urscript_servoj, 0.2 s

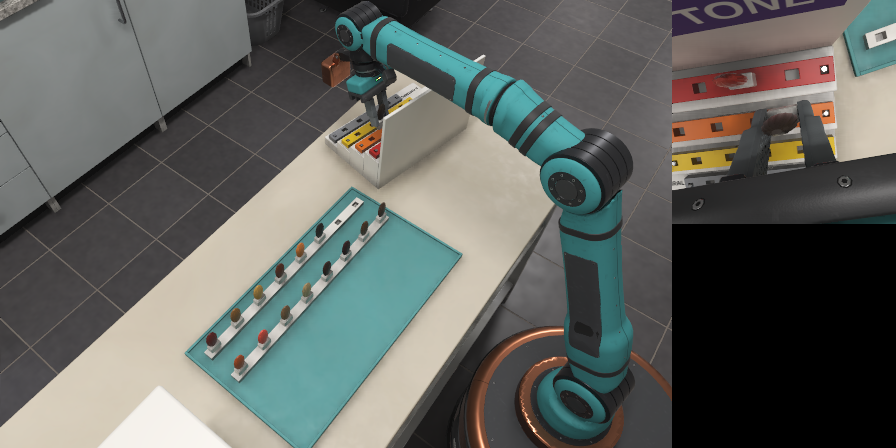R joints 0 20 74 0 106 -2, 782 -7 156, -34 0 -94, -2 100 0, 25. Base. Camera 150 753 1096, 42 -41 -81, -70 -72 0
servoj([0.0081, 0.3436, 1.2976, -0.0072, 1.8446, -0.0266])
rq_move(197)
set_base([0.000, 0.000, 0.0000])

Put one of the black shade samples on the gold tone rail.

servoj([0.0818, 0.3877, 1.2451, -0.0230, 1.8531, -0.0765])
rq_move(215)
set_base([0.000, 0.000, -0.0001])
